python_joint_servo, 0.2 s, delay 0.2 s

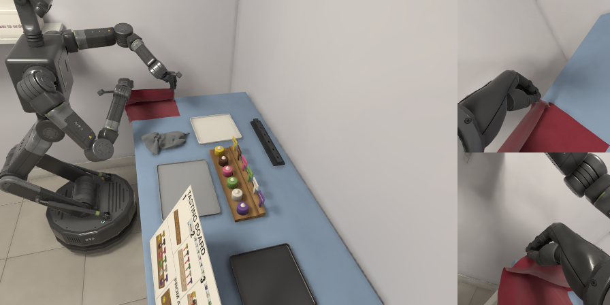R joints 33 19 -53 119 63 -51 -21, 310 131 929, 3 55 -83, 6 83 55, 0, tips 17 43 124, 24 49 125, 6 47 125, -10 43 56, -22 42 51. L joints 96 13 -107 79 59 -105 128, 568 138 931, 9 17 -98, -45 -87 -19, 0, tips 16 -48 124, 24 -53 125, 6 -47 125, -10 -43 56, -22 -42 51. Torso joints 289. Base. Camera 428 -1374 1770, 24 72 -66, 96 -26 7
right.servo_j([0.583, 0.324, -0.918, 2.075, 1.108, -0.893, -0.359])
right.gripper.move(0.000)
right.move_thumb(0.017, 0.043, 0.124)
right.move_index(0.024, 0.049, 0.125)
right.move_middle(0.006, 0.047, 0.125)
right.move_ring(-0.010, 0.043, 0.056)
right.move_little(-0.022, 0.042, 0.051)
left.servo_j([1.673, 0.218, -1.870, 1.370, 1.027, -1.834, 2.225])
left.gripper.move(0.000)
left.move_thumb(0.016, -0.048, 0.124)
left.move_index(0.024, -0.053, 0.125)
left.move_middle(0.006, -0.047, 0.125)
left.move_ring(-0.010, -0.043, 0.056)
left.move_little(-0.022, -0.042, 0.051)
torso.move(0.289)
base.move(0.000, 0.000, 0.000)

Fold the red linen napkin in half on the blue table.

right.servo_j([0.546, 0.435, -0.916, 2.068, 1.232, -0.859, -0.508])
right.move_thumb(0.019, 0.076, 0.105)
right.move_index(0.017, 0.031, 0.116)
right.move_middle(0.004, 0.032, 0.115)
right.move_ring(-0.010, 0.042, 0.056)
right.move_little(-0.021, 0.041, 0.051)
left.servo_j([1.606, 0.082, -1.912, 1.238, 1.004, -1.832, 2.274])
left.move_thumb(0.020, -0.083, 0.105)
left.move_index(0.020, -0.037, 0.118)
left.move_middle(0.004, -0.032, 0.115)
left.move_little(-0.021, -0.041, 0.051)
